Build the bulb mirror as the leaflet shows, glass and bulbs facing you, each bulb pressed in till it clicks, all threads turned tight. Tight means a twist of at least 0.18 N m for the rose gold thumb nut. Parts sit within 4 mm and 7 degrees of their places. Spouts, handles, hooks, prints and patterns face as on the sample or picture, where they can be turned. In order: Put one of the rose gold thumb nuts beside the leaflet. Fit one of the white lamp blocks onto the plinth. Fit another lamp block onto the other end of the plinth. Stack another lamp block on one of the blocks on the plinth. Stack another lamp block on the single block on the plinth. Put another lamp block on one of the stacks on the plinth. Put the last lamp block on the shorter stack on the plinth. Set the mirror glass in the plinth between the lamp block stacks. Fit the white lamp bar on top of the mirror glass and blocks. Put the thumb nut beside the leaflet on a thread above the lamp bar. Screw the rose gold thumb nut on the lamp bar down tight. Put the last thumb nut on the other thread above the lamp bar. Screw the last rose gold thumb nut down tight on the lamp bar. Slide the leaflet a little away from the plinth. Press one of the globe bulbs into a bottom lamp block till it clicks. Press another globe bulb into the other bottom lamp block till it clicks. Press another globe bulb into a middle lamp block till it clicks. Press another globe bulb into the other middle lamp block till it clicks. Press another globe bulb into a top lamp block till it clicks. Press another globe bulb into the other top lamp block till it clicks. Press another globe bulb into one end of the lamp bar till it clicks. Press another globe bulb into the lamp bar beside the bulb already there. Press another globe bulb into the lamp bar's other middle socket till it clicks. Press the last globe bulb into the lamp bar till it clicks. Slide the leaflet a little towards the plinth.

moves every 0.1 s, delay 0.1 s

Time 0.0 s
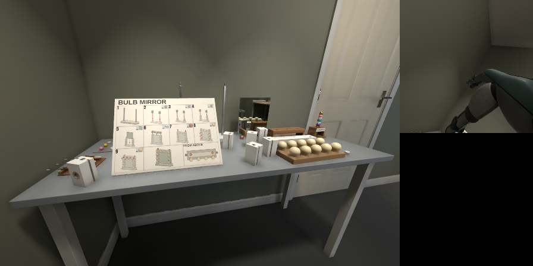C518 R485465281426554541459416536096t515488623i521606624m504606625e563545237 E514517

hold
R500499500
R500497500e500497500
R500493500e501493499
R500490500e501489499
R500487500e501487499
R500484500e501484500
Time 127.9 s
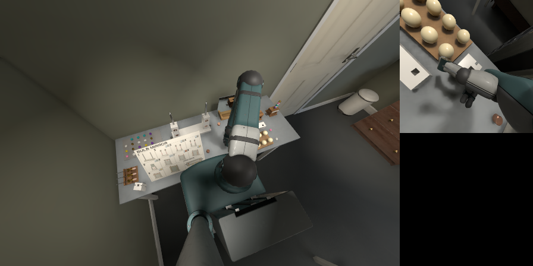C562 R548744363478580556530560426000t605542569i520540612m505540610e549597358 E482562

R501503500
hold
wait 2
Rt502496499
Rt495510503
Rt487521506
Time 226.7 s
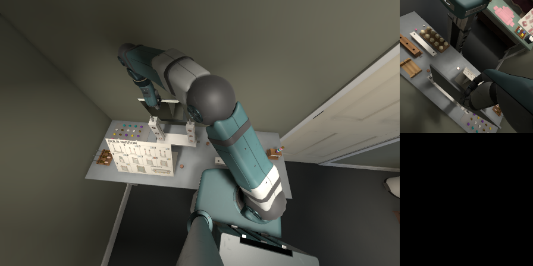C562 R449627364509582556496556418000t516546623i519558610m506543568e505553297 E512562

hold
R500499499
R500500498
R500501498
R500501499
R500501499
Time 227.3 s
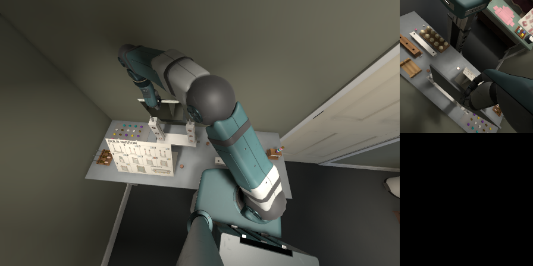C562 R449627363509582556496556418000t516546623i519558610m506543568e504553297 E512562

R501501499
R501501499
R501501499
hold
R500499499
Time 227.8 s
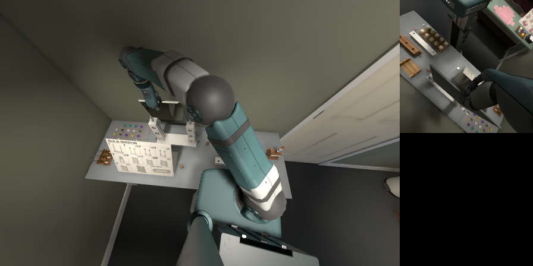C562 R449629363509582556496556418000t516546623i519558610m506543568e504553297 E512562

hold
hold
hold
hold
hold
R500498499
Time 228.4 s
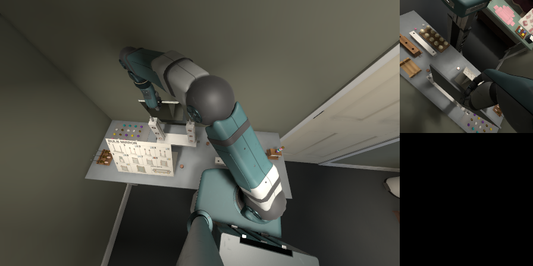C562 R449629363509582556496556418000t516546623i519558610m506543568e504553297 E512562

R499499499
R498499499
hold
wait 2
R500499499
R500500500
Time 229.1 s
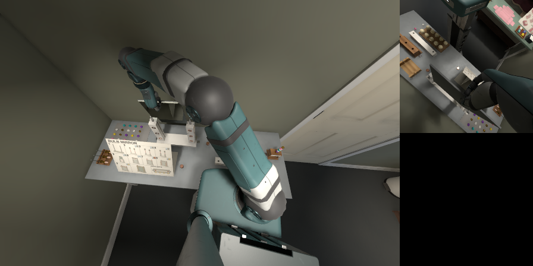C562 R448629363509582556496556418000t516546623i519558610m506543568e504554297 E512562

R500501500
R501501499
R501501499
R500501499
R500501499
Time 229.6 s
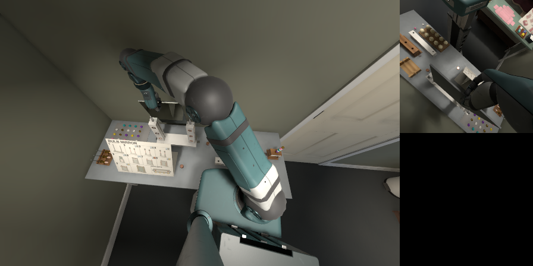C562 R448631363509582556496556418000t516546623i519558610m506543568e504554297 E512562

R500501499
hold
hold
hold
hold
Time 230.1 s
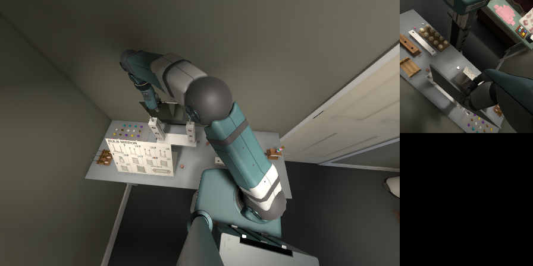C562 R448632363509582556496556418000t516546623i519558610m506543568e503554298 E512562

hold
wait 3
R501499501
R502499504501500501500
R503500507
R504500508502500502500
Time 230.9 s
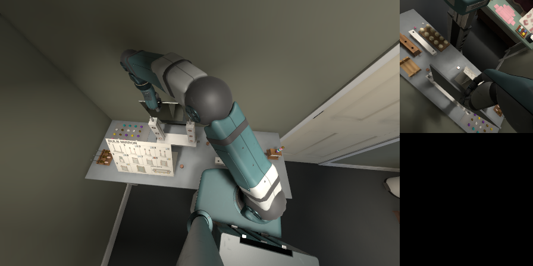C562 R448632364509582556496557418000t516546623i519558610m506543568e504554298 E512562

R505502508
R504502507502500502500
R504503508502500502500
R504503508502500502500
R504503507502500501500
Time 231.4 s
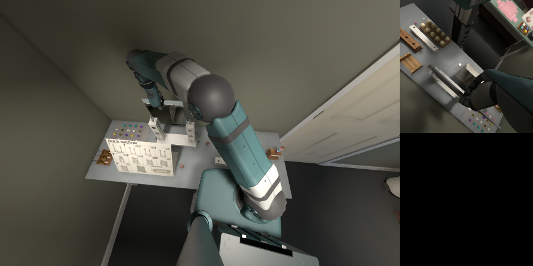C562 R450634369506581559494559419000t516546623i519559610m506543568e505555299 E512562

R503501506502500501500
hold
hold
R500499500
hold
hold
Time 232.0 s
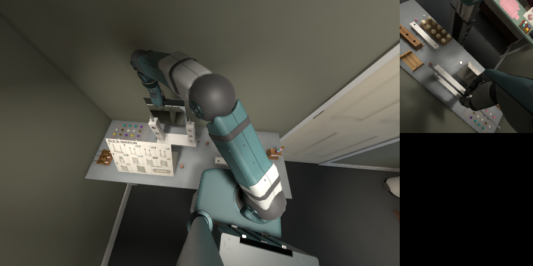C562 R451635372506580560493560420000t517547623i519559610m506543568e505555300 E512562

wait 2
R501502499501499500500
R501506498
R500512497
R500517496
R500519495501499500500
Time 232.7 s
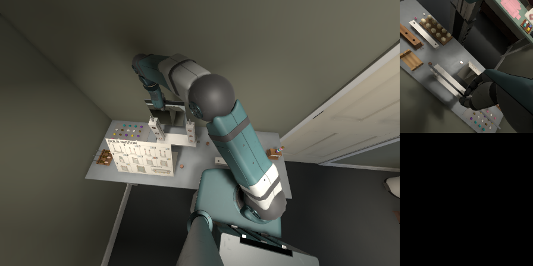C562 R451639371505580560494560420000t517547623i519559610m506543568e505555300 E512562

R500519495
R500516496501499500500
R501514497
R500512498
R500511499
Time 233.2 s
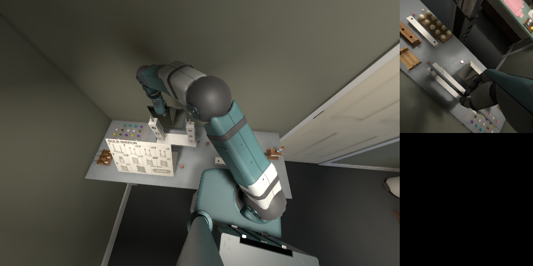C562 R451649369504580560494560420000t517547623i519558610m506543568e504557301 E512562

R501508501
R501505502
R501501504501500500500
R501499504
hold
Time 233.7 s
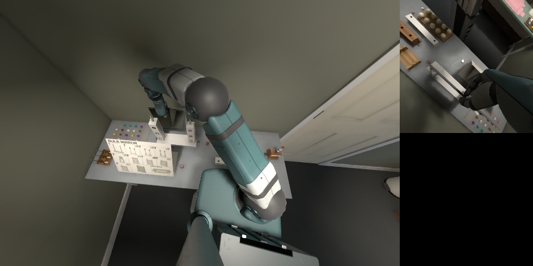C562 R451652371505580560494560420000t517546623i519559610m506543568e503559303 E512562

R500499501501500500500
hold
hold
R501502500
R500507499
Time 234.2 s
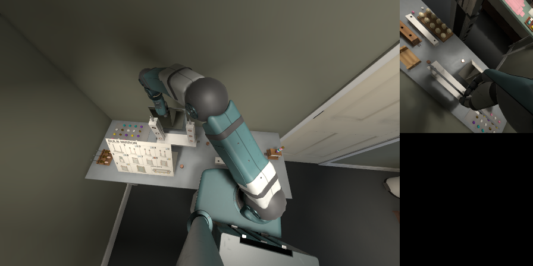C562 R451653371505580560494560420000t516547623i519559610m506543568e503559303 E512562

R500514499
R500520498
R500524496
R500524495501499500500
R500521496
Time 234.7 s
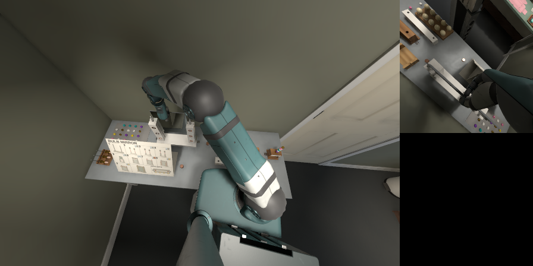C562 R451663370505580560494560420000t517547623i519559610m506543568e501562304 E512562

R500518496
R499515497
R500512497
R500509499
R500506500
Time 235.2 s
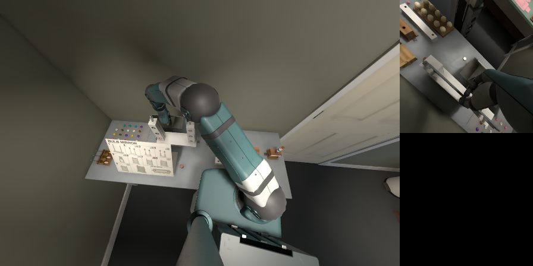C562 R451672370504580560494560420000t517546623i519558610m506543568e499566306 E512562

R500504502
R500501504501500500500
hold
hold
R500499500501500500500
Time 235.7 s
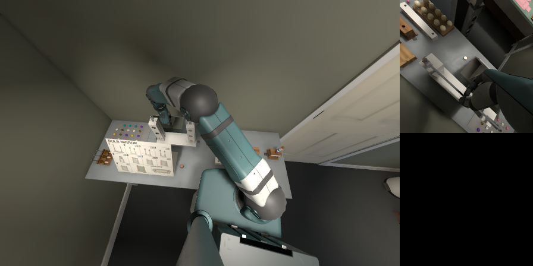C562 R451673371505580560494560420000t516546623i519559610m506543568e498568308 E512562

hold
hold
R501501500
R501506500
R501512500
R500517500
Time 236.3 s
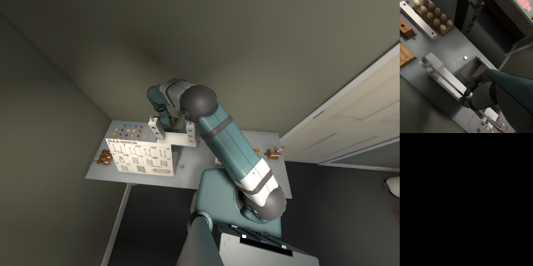C562 R451676371505580560494560420000t516546623i519559610m506543568e498569308 E512562

R500520499
R501520499
R501517499
R500514500
R500511500
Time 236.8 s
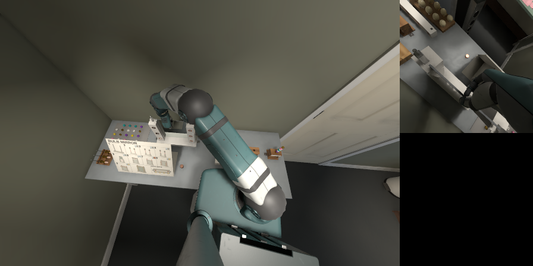C562 R451686371505580560494560420000t517546623i519559610m506543568e496575310 E512562

R500509500
R500507500
R501506499
R501503499
hold
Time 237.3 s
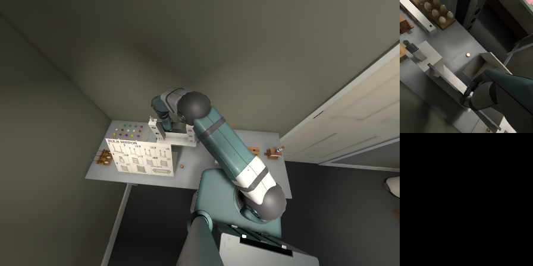C562 R451691371505580560494560420000t517546623i519558610m506543568e495578312 E512562

hold
hold
Rt502477505i500499500
Rt509476504
Rt510475503
R500501501500500500500t504481500i500501500
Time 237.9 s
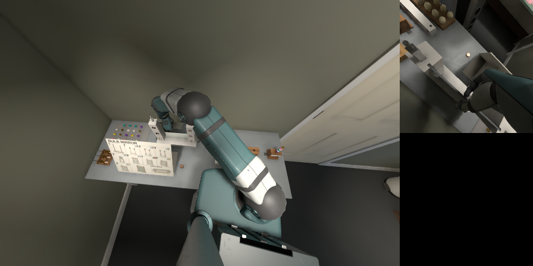C562 R451691371505580560494560420006t522529627i519557610m506543568e495578312 E512562

Rt494488499
Rt491492498
Rt493497499
Rt496500499
hold
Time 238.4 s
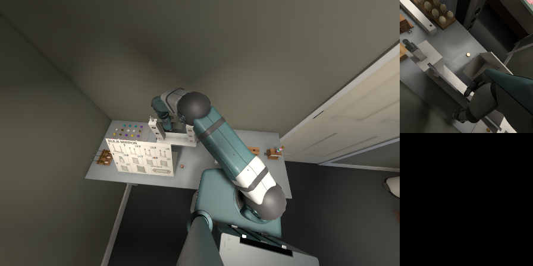C562 R451692371505580560494560420021t516514625i519558610m506543568e495578312 E512562

hold
R500497498
R500493496
R500486495t500502500
R500480495500499500500t500503500
R500477497t500504499
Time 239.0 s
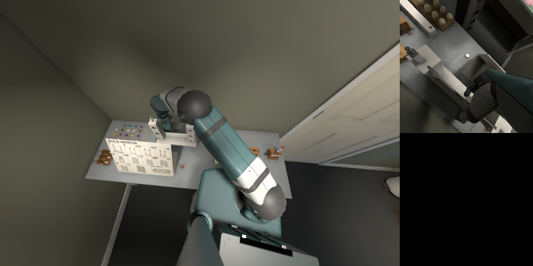C562 R451687370504580560494560420020t516516625i519558610m506543568e495576310 E512562

R500477498
R501482499
R501488499
R500494500
hold
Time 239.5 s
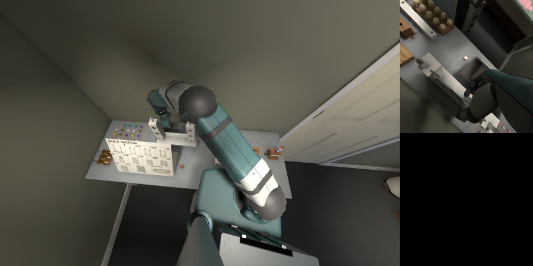C562 R451678369504580560495560420016t516519624i519558610m506543568e497569308 E512562

hold
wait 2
Rt508493501i502493501m499496503
Rt511493500m499500507
Rt511494500i502493501m499500507
Rt510497499i500493500m500501507
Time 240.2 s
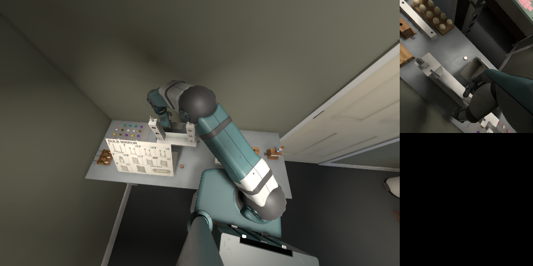C562 R451678369504580560495560420018t522515625i520553611m506541571e497569308 E512562

Rt510499499i500493500m500499505
Rt509499499i499493500m500498505
Rt508499499i499493499m500498504
Rt508500499i499493499m500498505
Rt508500499i500494500m500499505
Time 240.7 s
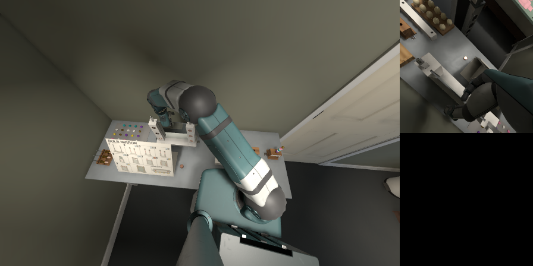C562 R451678369504580560495560420016t536511623i520543611m506540581e497569308 E512562

Rt508500499i500497501m500499505
Rt507500498i500499501m500499505
Rt506500498m500499505
R501500501t505500498m500499505
R503500503500501500500t504500499m500499505
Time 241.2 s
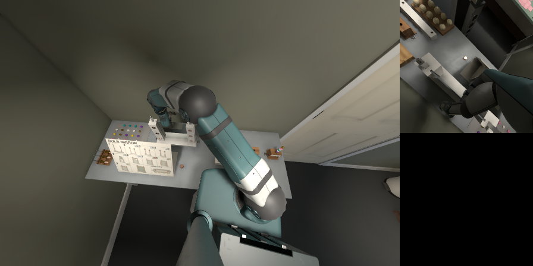C562 R451678369504580560495560420012t548511621i520538612m506538589e497569308 E512562

R507500507500503500500t504500499m500499505
R514501514499506499500t504500499m500500505
R521503520499509499500t504501499m500500505
R529505526499512500500t504501499m500500505
R535506530500515500500t504501499m500500505
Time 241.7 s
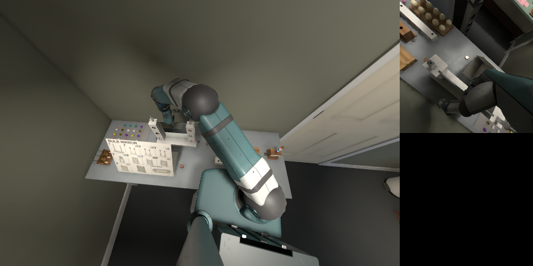C562 R457678375510580559488560420012t554511619i520538612m505538597e500571311 E512562

R540507530500516500500t504500498m500501505
R543510528500517500500t504500498m500501505
R545512524500517500500t504500498m500501505
R547514518500517500500m500501505
R548515509501516500500t503501499m500501505
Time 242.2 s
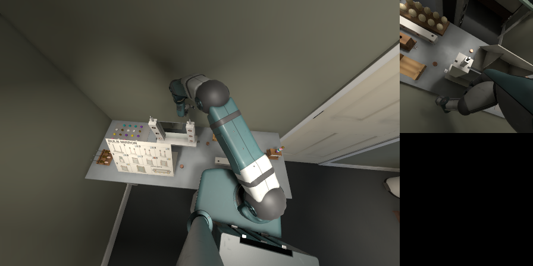C562 R479683390527580553466559427011t560512617i520538612m505539605e509575321 E512562

R548517501501515500500t503501498
R547518493501514500500t504501498
R544520486501513500500t504500498
R542521480500512500500t504500498
R540522477500512500500t505500498
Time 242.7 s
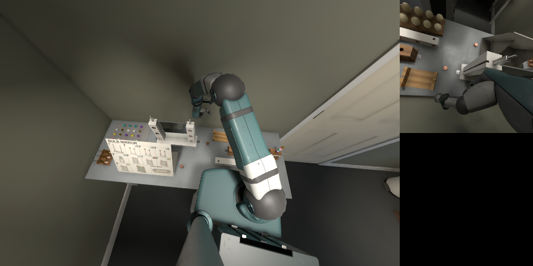C562 R505693389540580545447560440011t565513614i520538612m505540610e520573325 E512562

R539522475500512500500t505501497
R539523473500512500500t505501497
R539524472500512500500t505501497
R538524471500512500500t506501497
R537523470500512500500t506501496
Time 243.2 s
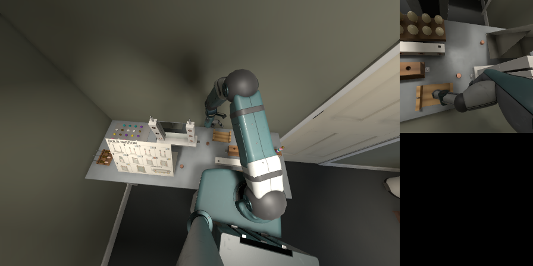C562 R526705375549580535435560454010t573514610i520538612m505540610e529572327 E512562

R537523470500512500500t506502496
R537523470500513500500t506502496
R537523470500514500500t506502496
R536522469500514500500t506502495
R536522468500515500500t506502495
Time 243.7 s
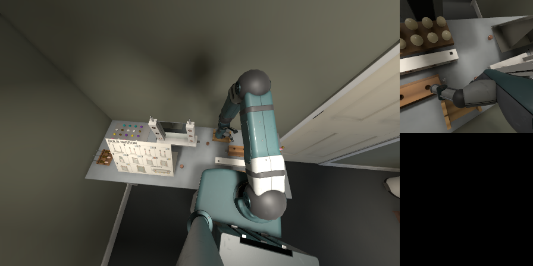C562 R547718359556580523426560471008t582516605i520538612m505540610e540575331 E512562

R536522468500516500500t505502495
R536523468499516500500t504501496
R535522469499516500500t504501497
R532520470500516500500t503501498
R527517474500514500500t503501498
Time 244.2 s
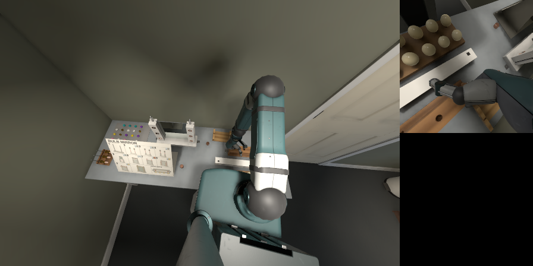C562 R566730341560580505420560493005t589519598i520538612m505540610e556583334 E512562

R521513478500512500500t503501497
R514509485500508500500t503501496
R508505491500505500500t504502495
R504502497t505503494
R501501499t506503493
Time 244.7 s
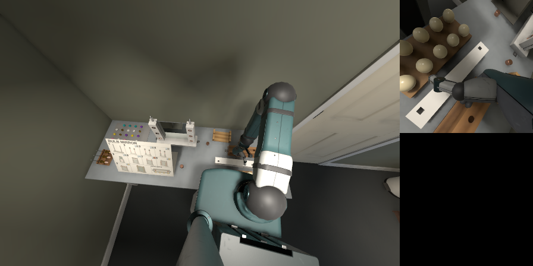C562 R577737330560580493421560509003t595521592i520538612m505540610e569589334 E512562

hold
hold
Rt501501499
hold
hold
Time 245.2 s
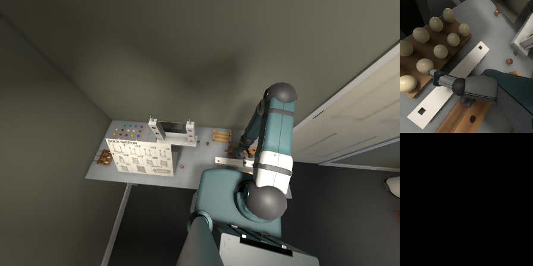C562 R577737330560580493421560509000t600524586i520538612m505540610e569589334 E512562

hold
hold
hold
hold
R499505500
R499510500
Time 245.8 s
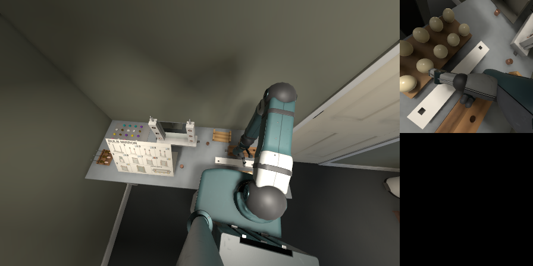C562 R577737330560580493421560509000t601524586i520538612m505540610e569589334 E512562

R499516500
R500520500
R500523500t499500501
R500523500t499499502
R500521499t499499502
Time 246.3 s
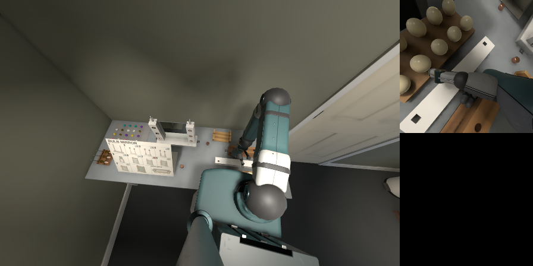C562 R576746330560580493421560509000t600524586i520538612m505540610e569598336 E512562

R500518498t499499502
R500512498t498500501
R499506498t498500501
R500503499t498499501
R500501499t499499501
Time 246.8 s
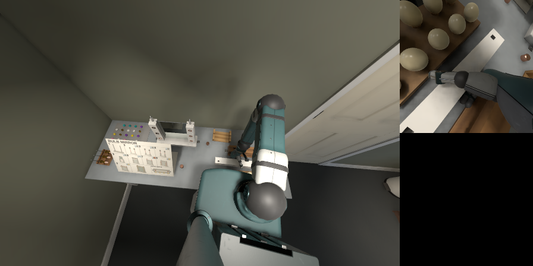C562 R576754329560580493421560509000t598523589i520538612m505540610e569607337 E512562

Rt503501497
hold
Rt504498496
Rt497512501
Rt491522505
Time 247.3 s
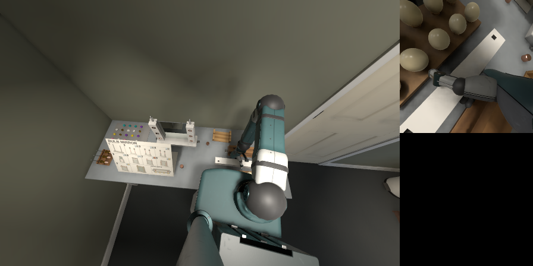C562 R576754329560580493421560509000t600524586i520538612m505540610e569607337 E512562

Rt490524505
Rt484526501
Rt481526498
Rt479525496
R500500501t478522494
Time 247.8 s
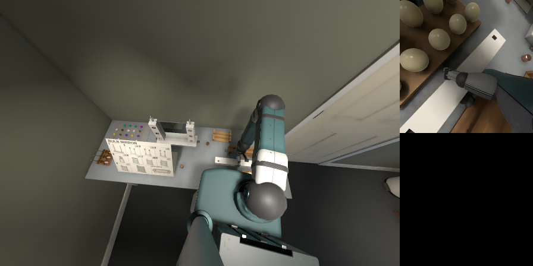C562 R576754329560580493421560509000t587553589i520538612m505540610e569607337 E512562

Rt477521494i500499500
Rt476520494i500498500
Rt475519494i499497499
Ri500495498
Ri499494496
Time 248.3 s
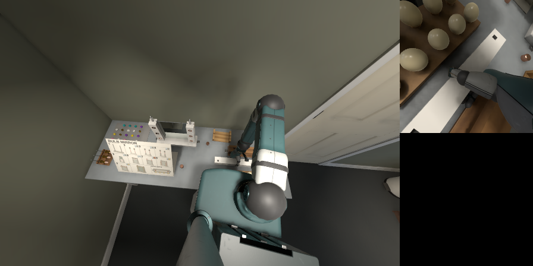C562 R576754329560580493421560509000t581562586i520539613m505540610e569607337 E512562

hold
R500496500
R500490500
R500483500
R500477499
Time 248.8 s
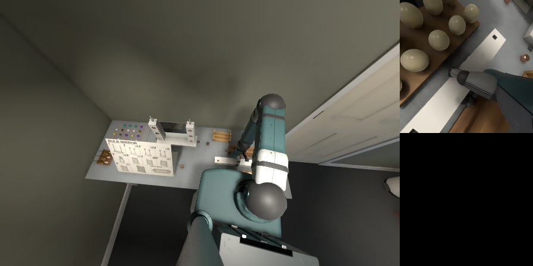C562 R576752329560580493421560509000t582561585i520537612m505540610e569605337 E512562

R500474500
R500475500500500500500
R500480500
R500486500
hold
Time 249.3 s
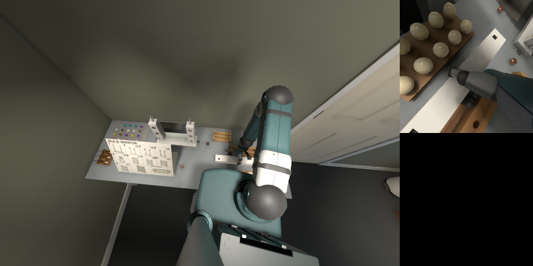C562 R576740329560580494421560509000t582561585i520537612m505540610e569592335 E512562

hold
hold
R500499500
hold
R499497500499502500500
R497495501499504500500
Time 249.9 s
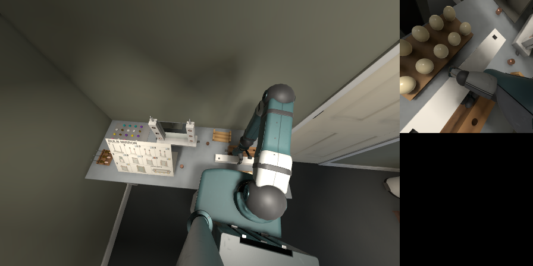C562 R576739329560580494421560509000t583561585i520537612m505540610e569592335 E512562

R494490502500507500500
R491486502500510500500
R487482503500514500500
R485479503499517501500
R483477503499519501500
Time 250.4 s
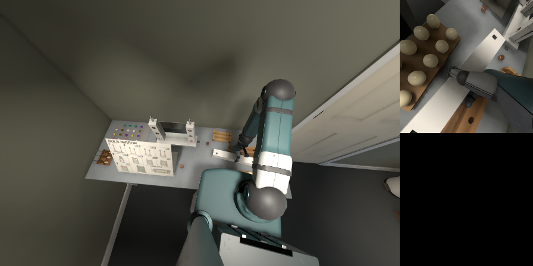C562 R571732330558580483424560524000t581561584i520537611m505540610e565586334 E512562

R482476503500519500500
R481476503500519500500
R481476502500519501500
R480475502500519501500
R479475502500519501500
